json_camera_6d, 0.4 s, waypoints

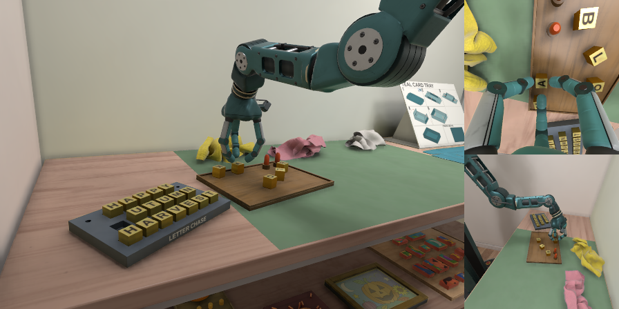R 16 2 733, -6 96 26, 24 27 -93, 31, tips 0 -24 152, 21 12 152, -21 12 152. Camera 248, 6 -96 -26
{"arm": {"position": [0.016, 0.002, 0.733], "rotation": [0.969, -0.011, 0.246, 0.239, 0.269, -0.933], "gripper": 0.031, "thumb": [0.000, -0.024, 0.152], "index": [0.021, 0.012, 0.152], "middle": [-0.021, 0.012, 0.152]}}

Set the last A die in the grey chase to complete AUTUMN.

{"arm": {"position": [0.018, 0.007, 0.736], "rotation": [0.969, -0.010, 0.245, 0.238, 0.270, -0.933], "gripper": 0.032, "thumb": [0.000, -0.023, 0.152], "index": [0.021, 0.012, 0.153], "middle": [-0.020, 0.012, 0.152]}}
